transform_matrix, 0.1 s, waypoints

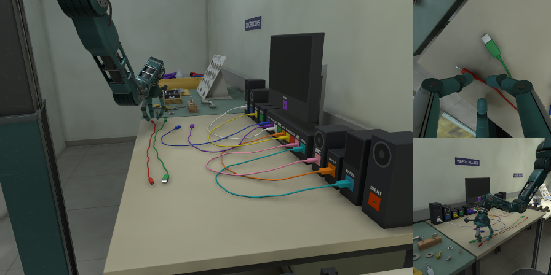R 333 435 886, 0 0 -100, 7 -100 0, 36, tips 0 -26 152, 15 9 152, -32 18 152. Base. Camera 42 -922 1210, 36 88 -30, 92 -38 -3
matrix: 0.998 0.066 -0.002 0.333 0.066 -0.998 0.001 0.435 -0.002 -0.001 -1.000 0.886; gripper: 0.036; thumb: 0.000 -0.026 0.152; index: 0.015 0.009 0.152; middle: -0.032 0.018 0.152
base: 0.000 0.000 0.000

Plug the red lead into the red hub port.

matrix: 0.997 0.078 0.000 0.330 0.078 -0.997 0.003 0.446 0.000 -0.003 -1.000 0.881; gripper: 0.022; thumb: 0.000 -0.019 0.152; middle: -0.019 0.011 0.152
